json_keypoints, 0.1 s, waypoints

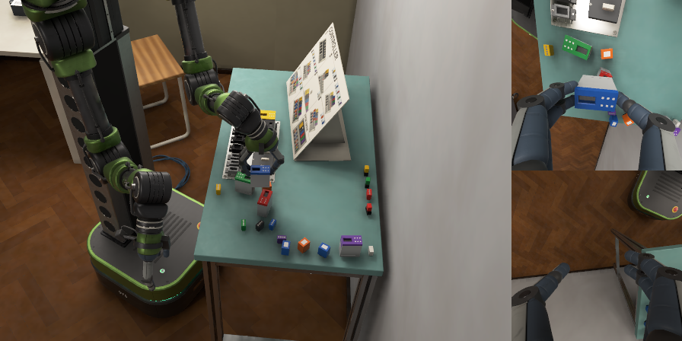R 500 -446 153, 0 0 -100, -42 91 0, 79, tips 0 -49 146, 12 48 147, -12 48 147. L 538 -26 158, 0 -1 -100, 85 52 -1, 49, tips 0 32 144, 12 -34 146, -12 -34 146. Base. Camera 1104 -943 1303, -37 58 -73, 84 54 1
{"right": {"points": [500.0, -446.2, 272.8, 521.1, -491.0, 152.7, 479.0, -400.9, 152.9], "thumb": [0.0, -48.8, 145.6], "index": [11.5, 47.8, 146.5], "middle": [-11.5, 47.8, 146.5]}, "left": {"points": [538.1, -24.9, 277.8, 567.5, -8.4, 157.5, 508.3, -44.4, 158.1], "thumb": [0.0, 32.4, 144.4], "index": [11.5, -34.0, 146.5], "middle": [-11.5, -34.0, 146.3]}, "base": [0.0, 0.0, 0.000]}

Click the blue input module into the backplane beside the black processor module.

{"right": {"points": [500.3, -445.5, 272.9, 521.7, -490.9, 152.9, 479.1, -399.9, 152.9], "thumb": [0.0, -49.6, 145.6], "index": [11.5, 48.4, 146.7], "middle": [-11.5, 48.4, 146.7]}, "left": {"points": [450.1, 138.8, 275.6, 471.9, 150.0, 155.0, 424.1, 124.3, 156.2], "thumb": [0.0, 0.2, 132.2], "index": [11.5, -5.1, 138.4], "middle": [-11.5, -5.1, 138.3]}, "base": [0.4, 0.5, 0.000]}
